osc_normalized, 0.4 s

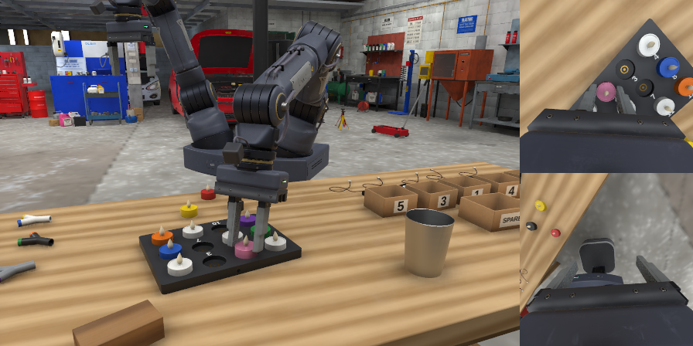R 422 -150 301, 0 0 -100, 0 -100 0, 110. L 693 319 39, 24 0 -97, 0 -100 0, 36. Camera 1188 585 318, -87 -42 -28, -43 90 0

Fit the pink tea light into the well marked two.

[0.000, 0.000, 0.000, 0.000, 0.000, 0.000, -1.00, -0.002, -0.001, -0.028, 0.000, 0.000, 0.000, 0.53]
